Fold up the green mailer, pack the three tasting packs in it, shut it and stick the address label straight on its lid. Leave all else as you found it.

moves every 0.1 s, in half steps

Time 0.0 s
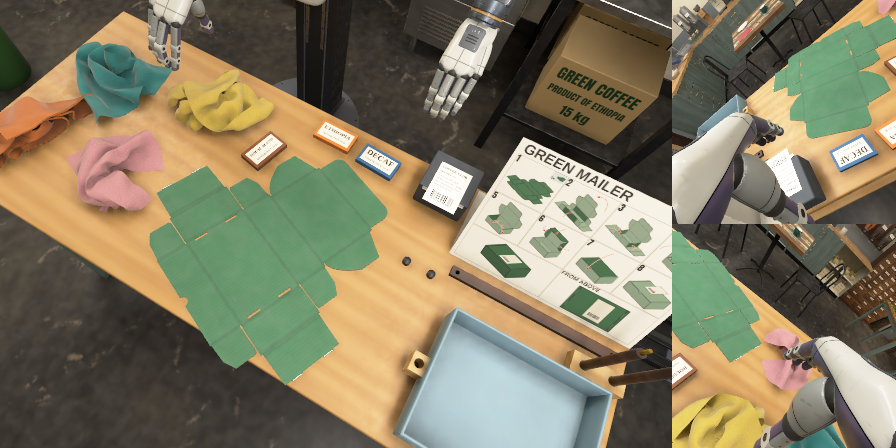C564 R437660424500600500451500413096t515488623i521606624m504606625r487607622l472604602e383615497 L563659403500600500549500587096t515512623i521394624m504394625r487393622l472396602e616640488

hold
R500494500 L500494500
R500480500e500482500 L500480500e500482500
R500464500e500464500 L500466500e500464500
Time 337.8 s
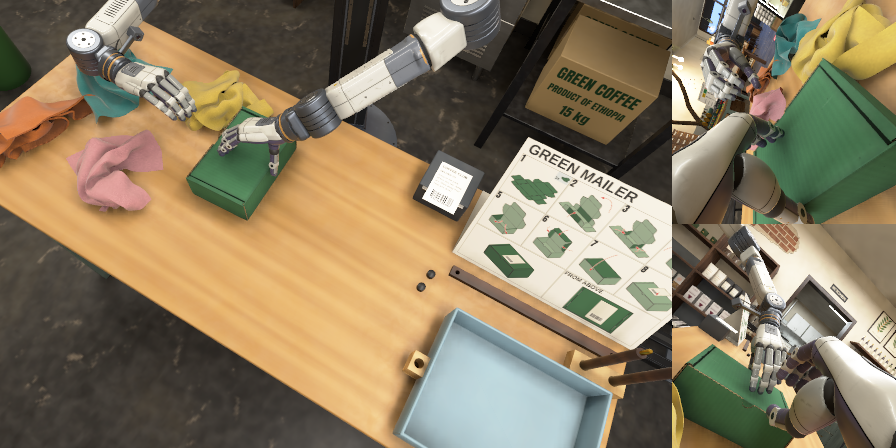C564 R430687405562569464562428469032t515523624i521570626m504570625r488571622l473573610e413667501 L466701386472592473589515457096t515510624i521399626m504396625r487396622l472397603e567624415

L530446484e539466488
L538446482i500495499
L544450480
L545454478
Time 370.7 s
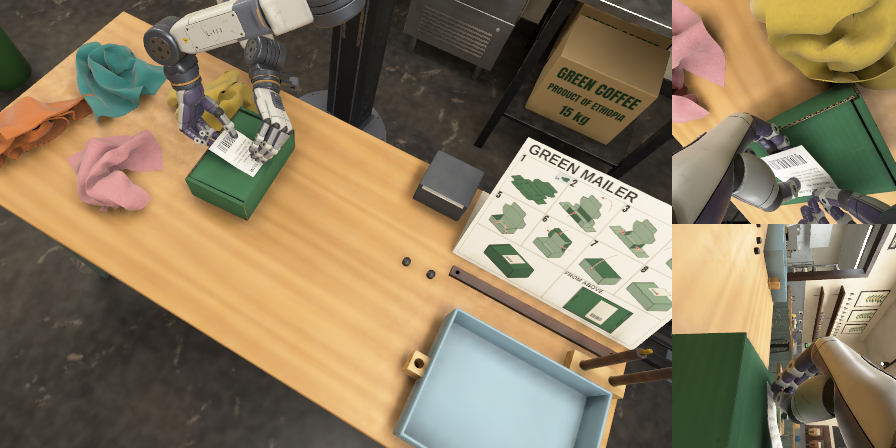C564 R472699386458561433569473432000t514542623i522551626m504549625r487550621l473553609e441681509 L453695394573554457560420503025t515473624i524433625m506433625r490460565l479461560e504613410

Rt502509497i499494497m500498499 L496500500
Rt502510497 L476496510
Rt502511496i499492497m501497498 L455490522
Rt501503499i500497499m501500499 L442488528e459518536
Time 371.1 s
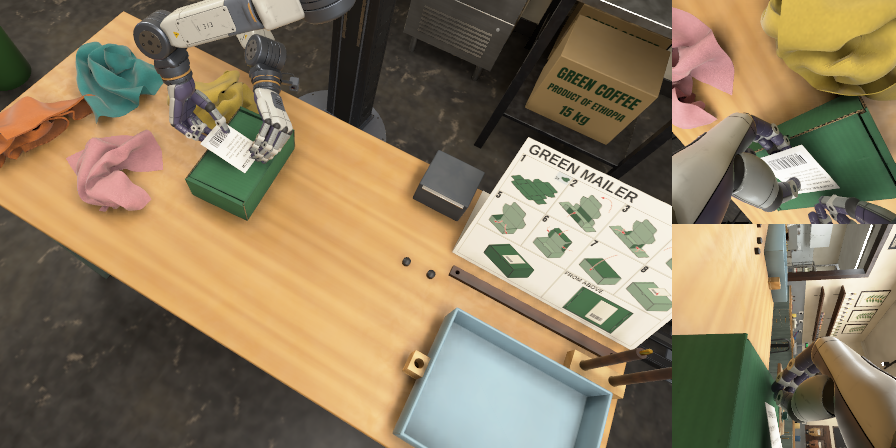C564 R472699386458561433569474432000t514544623i521551626m504549625r487551621l472553609e442681509 L447694398573554458560420503025t515473624i524433625m506434625r490460566l479461560e500614413

Rt501500500i500498500m501500500 L444488527e462528537
L465494516e475524524
Rm500499500
L501500497m500500501
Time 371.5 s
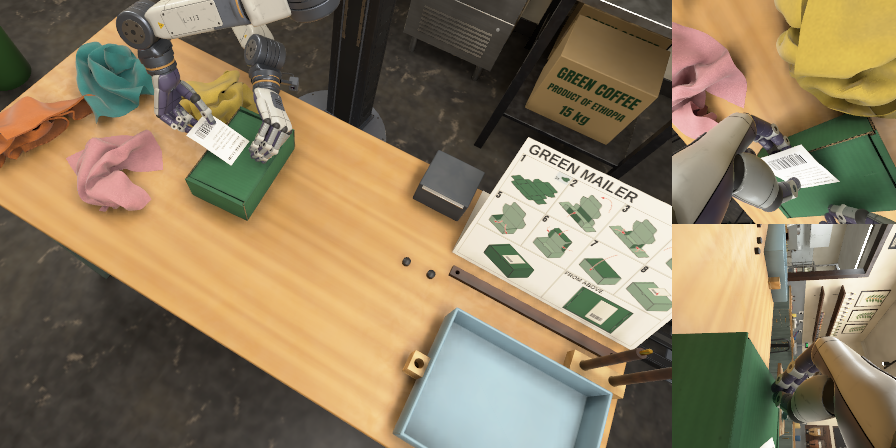C564 R472699386458561433569474432000t514542624i521551626m504550625r487551621l472553609e441681509 L441693401573553458560420503025t515473624i524433625m506434625r490460566l479461560e495618418

R500510500
Rt501502499
hold
L498502497
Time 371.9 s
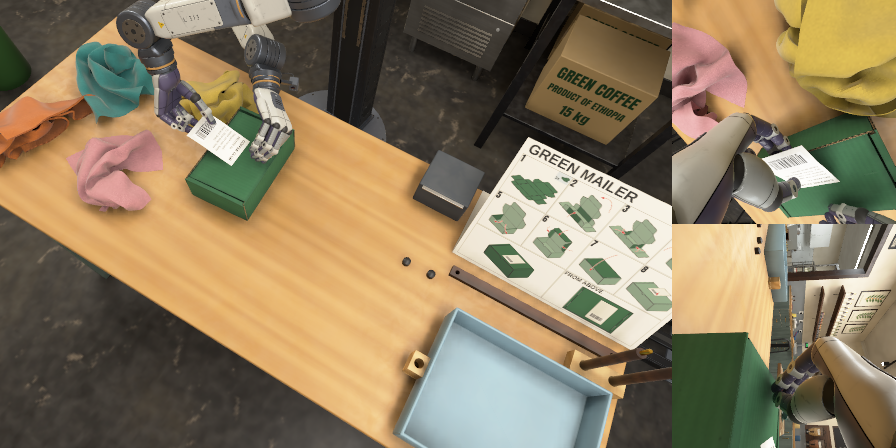C564 R472699386458561433569474432000t514541623i521551626m504550625r487551621l472553609e441681509 L441692401573554457560420503025t515473624i524433625m506433626r490460566l479461560e495618418

L500502496
Rt500502499
Lm500499499
hold
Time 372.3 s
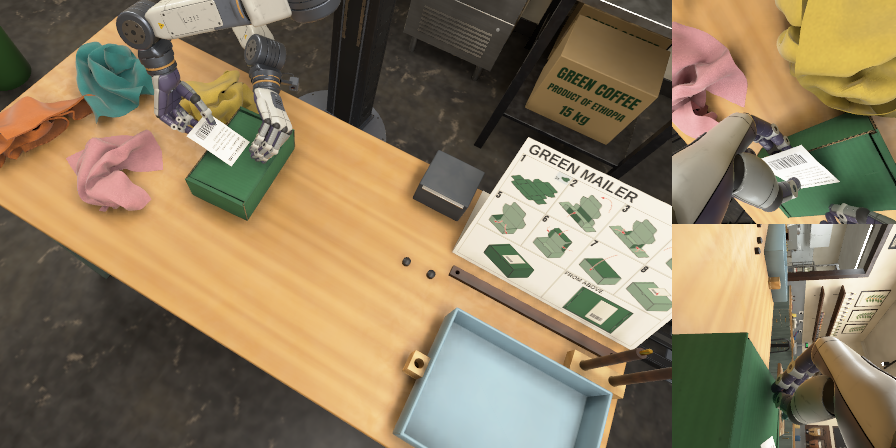C564 R472699386458561433569474432000t514541623i521551626m504550625r487551621l472553609e441681509 L441693400573554457560420503025t515473624i524433625m506433626r490460566l479461560e495618418

hold
hold
hold
R498494501 L509484495
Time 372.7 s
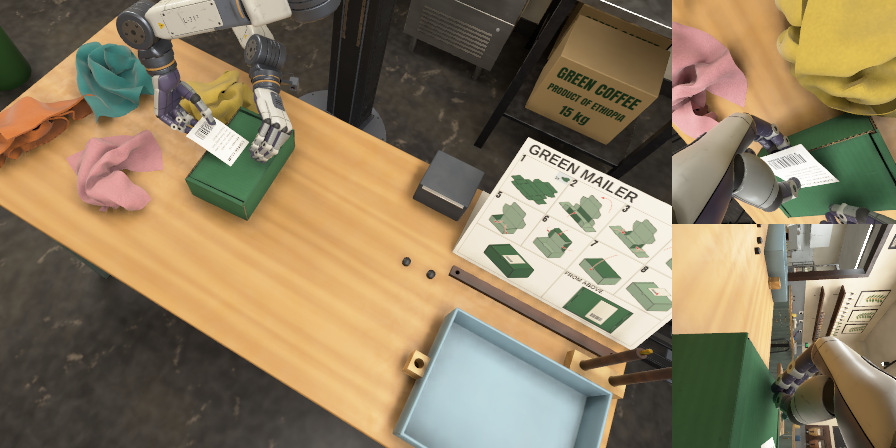C564 R472699386458561433569474432000t514541623i521551626m504550625r487551621l472553609e441681509 L441693400573554457560420503025t515473624i524433625m506432625r490460566l479461560e495618418

R497480499 L518470491m500501500e525492476
R498466497i500499499 L532474483e536496467
R499466498 L542492481
R498476501 L546502479
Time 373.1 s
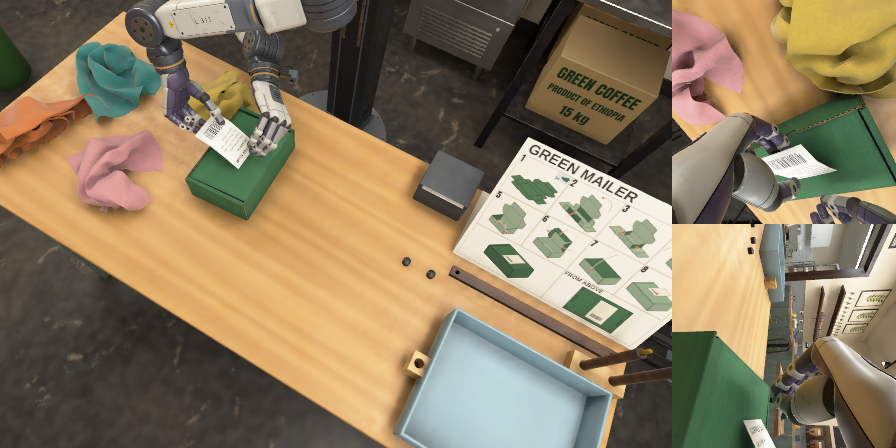C564 R472693386458562434569474432000t514541623i521549625m504549625r487551621l472553609e439679507 L448688397573554457561420503025t515473624i524433625m506433625r490460566l479461560e502617412

R498492501 L544508480
R497506502 L531524486m501500501
R497514502 L518536491
R497512502t501502499 L508530498
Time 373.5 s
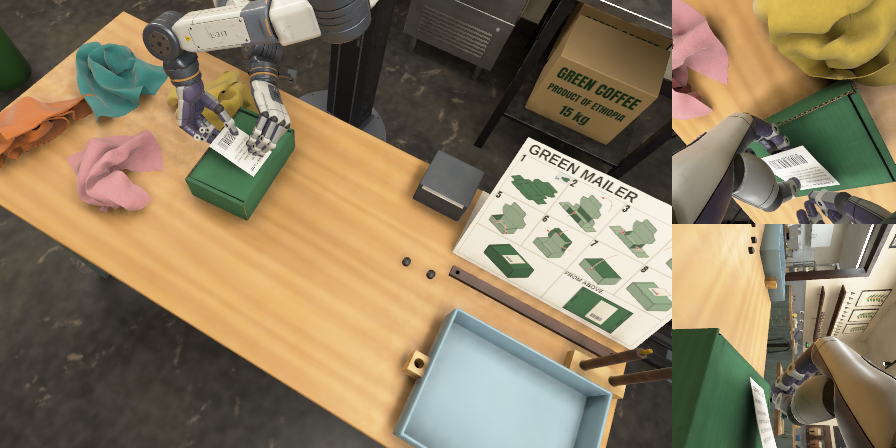C564 R471694387458562434569474432000t514540623i521549625m504549625r487551621l472553609e439680508 L454693394573554457560420503025t515473624i524433625m507433626r490460566l479461560e508618408

hold
Ri501501500 Lm499500500
R500502500
hold
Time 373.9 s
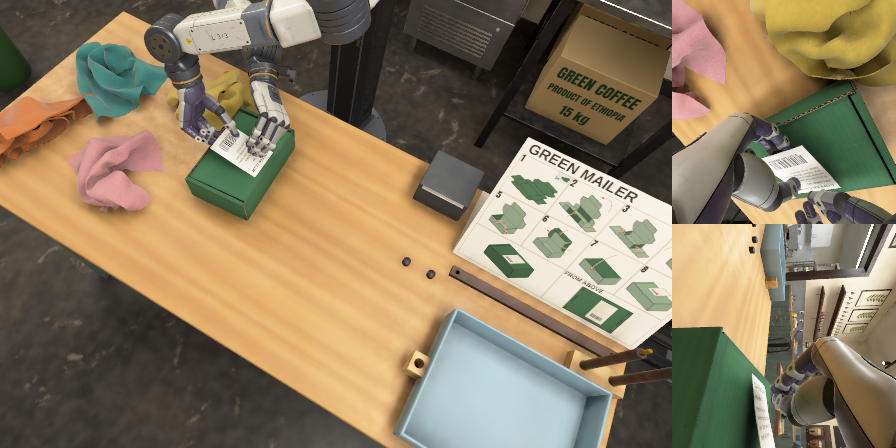C564 R471695387458562434569474432000t514540623i522548625m504549625r487551621l472553609e439680508 L454694394573554457560420503025t515473624i524433625m506433626r490460566l479461560e508619408

Ri500502500
Lm500500499
R502500499
hold
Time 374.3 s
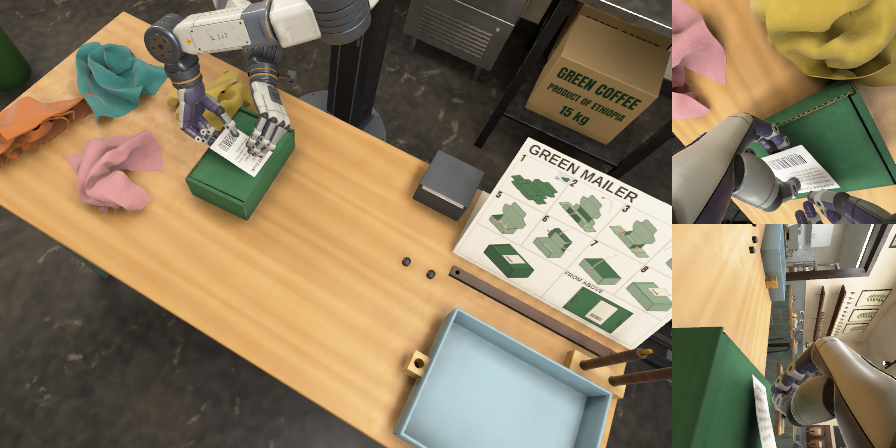C564 R471695386458562434569474432000t514540623i521548625m504549625r487551621l472553609e439680508 L454694394573554458560420503025t515473624i524433625m506433625r490460566l479461560e508619408

hold
hold
R498512501 L498500501500496500500
R498524501t500502499
R498530501 L500500500500496500500
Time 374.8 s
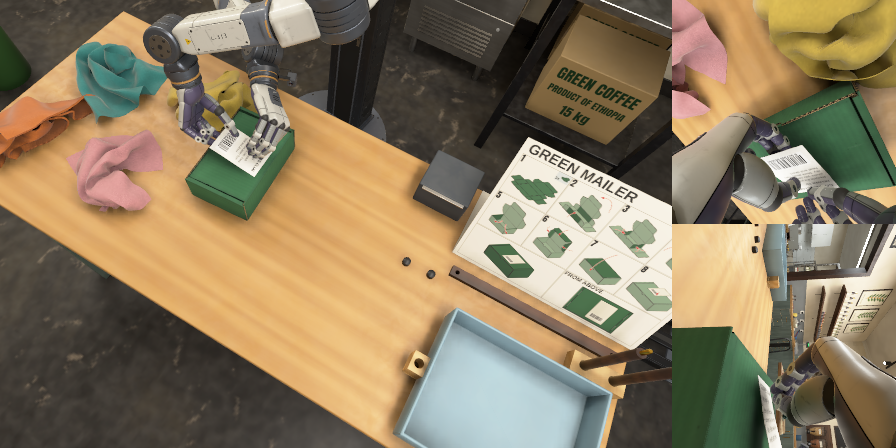C564 R471697387458562434569474432000t514540623i521548625m504549625r487551621l472553609e440680508 L453694394574554459560420504025t515473624i524433625m506433625r490460566l479461560e508619408

R500526500
R500516500
hold
hold
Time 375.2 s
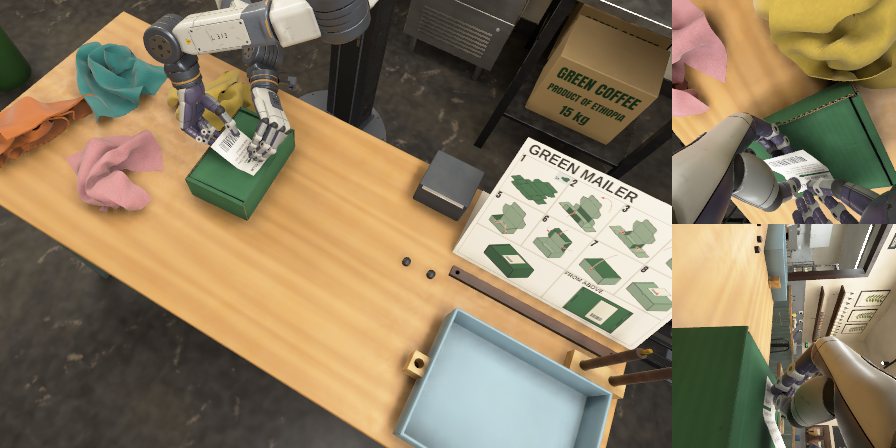C564 R471699386458561433569473432000t513539623i521547625m504549625r487551621l472553609e441681509 L454694395574554460560420505025t515473624i524433625m506433625r490460566l479461560e508619408

R498510501i501503501 Lm500501500
R492498502
R485488507 L499500498
R477490509
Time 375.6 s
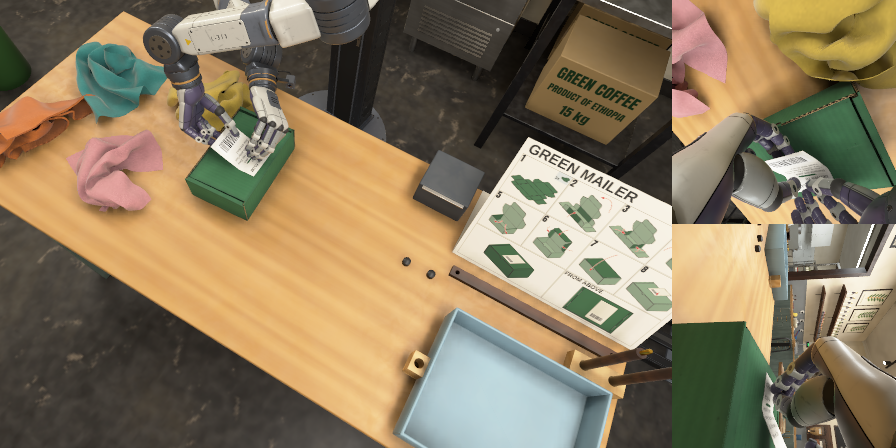C564 R469698387458562434569474432000t513540623i522549625m504549625r487551621l472553609e439681510 L454694394574554460560420505025t515473624i524433625m506434625r490460566l479461560e508619408

R476498510
R484512508 L502500499
R495520503 L503500498
R500518500t501503500
